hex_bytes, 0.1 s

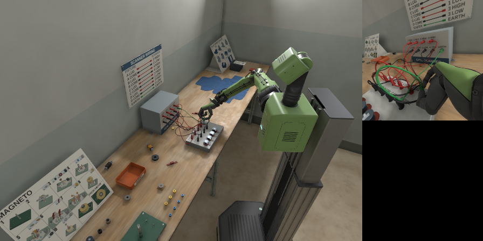R 148 995 1306, -21 72 -67, -96 -2 28, 2, tips 19 34 107, 20 56 108, 6 45 62, -10 43 55. Base. Camera 1059, -1 61 79, 100 1 0

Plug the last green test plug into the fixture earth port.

7F27F780C7ED802813FFF800800800800800800800800800800800800800800800
